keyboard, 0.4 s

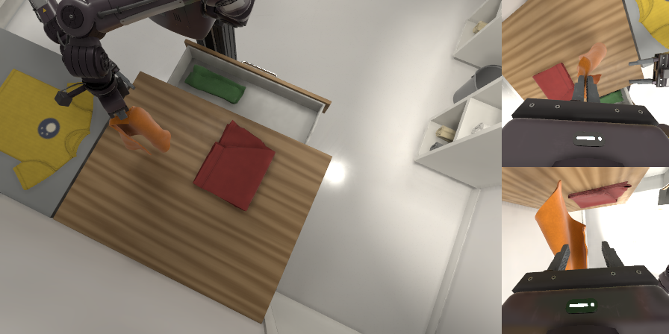R -435 942 445, 74 26 -62, 64 0 76, 62. L -351 753 298, -7 98 -16, -54 10 83, 4. Base. Camera 2011, 0 98 19, 100 0 0

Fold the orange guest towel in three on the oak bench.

R> d2 s1 L> a1 s1 e1 x4
